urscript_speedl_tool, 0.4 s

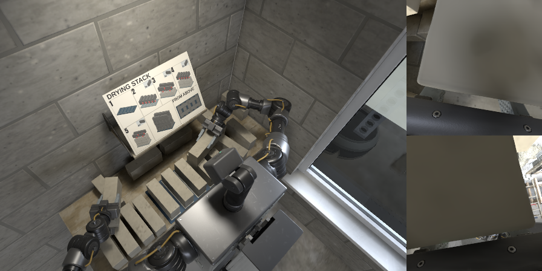R 66 1152 729, -49 55 -68, 81 0 -58, 60. L -362 1148 419, -8 55 83, -99 0 -10, 60. Base. Camera 2068, 5 83 56, 100 -5 0

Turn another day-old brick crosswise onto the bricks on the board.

speedl(in_tool([-0.051, 0.172, 0.078, 0.38, 0.00, 0.24]), a=5) # right
rq_move(140) # right
speedl(in_tool([-0.018, -0.207, 0.026, 0.58, 0.01, 0.36]), a=5) # left
rq_move(139) # left
set_base([0.000, 0.000, 0.000])
